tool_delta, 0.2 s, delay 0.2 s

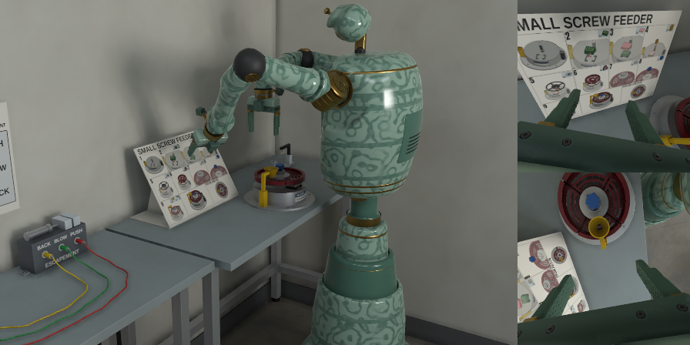R 17 482 2111, 0 100 0, 85 0 -53, 95. L -202 531 1998, -38 68 63, 86 1 51, 70. Base. Camera 784, 0 29 96, 100 0 0

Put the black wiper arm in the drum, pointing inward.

R501500464500500500500 L526499475500500500500 B500500500
